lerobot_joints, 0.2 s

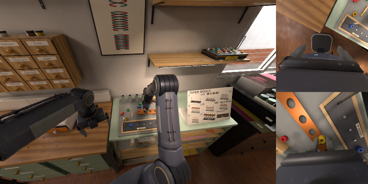R joints 1 39 -28 90 -2 46 122, 488 -377 71, 0 -1 -100, -62 79 -1, 26. L joints -39 23 -1 97 -16 74 44, 377 20 275, 0 0 -100, 0 -100 0, 110. Torso joints 534. Base. Camera 48 -42 738, 68 -37 -63, -48 -88 0
{"right_j1.pos": 1.1, "right_j2.pos": 39.0, "right_j3.pos": -27.6, "right_j4.pos": 90.0, "right_j5.pos": -2.5, "right_j6.pos": 46.2, "right_j7.pos": 121.6, "right_grip.pos": 23, "left_j1.pos": -39.3, "left_j2.pos": 22.7, "left_j3.pos": -1.1, "left_j4.pos": 96.7, "left_j5.pos": -15.9, "left_j6.pos": 74.0, "left_j7.pos": 44.4, "left_grip.pos": 100, "t1.pos": 533.6, "forward.pos": 0.0, "left.pos": 0.0, "turn_left.pos": 0.0}

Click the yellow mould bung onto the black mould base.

{"right_j1.pos": -5.0, "right_j2.pos": 35.4, "right_j3.pos": -26.2, "right_j4.pos": 99.6, "right_j5.pos": -7.0, "right_j6.pos": 42.0, "right_j7.pos": 119.3, "right_grip.pos": 14, "left_j1.pos": -39.3, "left_j2.pos": 22.7, "left_j3.pos": -1.1, "left_j4.pos": 96.7, "left_j5.pos": -15.9, "left_j6.pos": 74.0, "left_j7.pos": 44.4, "left_grip.pos": 100, "t1.pos": 533.3, "forward.pos": -0.1, "left.pos": 0.0, "turn_left.pos": 0.0}
